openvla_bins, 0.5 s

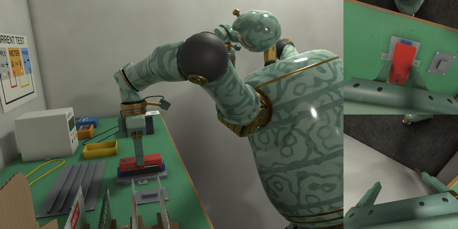R 268 -189 1609, 10 97 20, -66 22 -72, 110. L -86 115 886, 9 98 20, 12 19 -97, 47. Base. Camera 338, -10 -97 -20

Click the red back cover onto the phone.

128 128 128 128 128 128 255 128 131 128 128 128 128 83 128 128 128
